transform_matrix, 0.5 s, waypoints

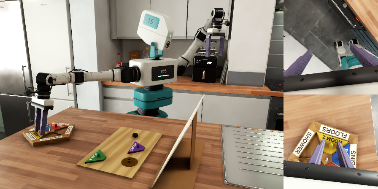R 151 -813 39, 6 -20 -98, -96 -27 0, 40. L 363 250 376, 0 0 -100, 0 -100 0, 128. Base. Camera 1263 -991 488, -78 57 -25, 59 81 0
right matrix: 0.268 -0.962 0.060 0.151 -0.941 -0.274 -0.201 -0.813 0.209 -0.003 -0.978 0.039; gripper: 0.040
left matrix: 1.000 0.001 0.001 0.363 0.001 -1.000 -0.001 0.250 0.001 0.001 -1.000 0.376; gripper: 0.128
base: 0.000 0.000 0.000

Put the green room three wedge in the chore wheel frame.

right matrix: 0.389 -0.918 0.080 0.210 -0.898 -0.397 -0.190 -0.789 0.206 0.002 -0.978 0.085
left matrix: 1.000 0.001 0.001 0.363 0.001 -1.000 0.000 0.250 0.001 0.000 -1.000 0.376
